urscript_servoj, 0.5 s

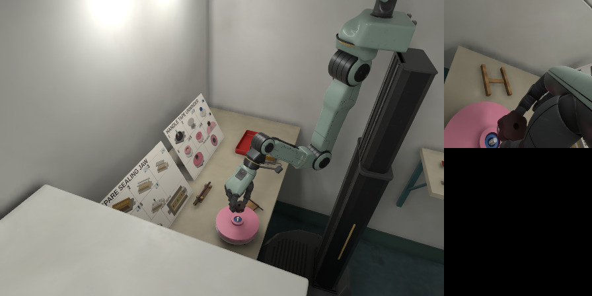R joints -43 0 125 10 -88 -14, 374 351 163, 1 0 -100, 50 87 1, 27, tips 22 25 149, 21 88 150, 8 54 76, -13 52 67. Torso joints 783. Camera 220 1140 1052, 22 -76 -61, -95 -30 3
servoj([-0.7592, -0.0016, 2.1741, 0.1671, -1.5397, -0.2389])
rq_move(196)
set_thumb([0.022, 0.025, 0.149])
set_index([0.021, 0.088, 0.150])
set_middle([0.008, 0.054, 0.076])
set_ring([-0.013, 0.052, 0.067])
set_torso([0.783])

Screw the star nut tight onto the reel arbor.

servoj([-0.7559, -0.0568, 2.0698, 0.1719, -1.3809, -0.2689])
rq_move(229)
set_thumb([0.026, 0.060, 0.138])
set_index([0.025, 0.053, 0.139])
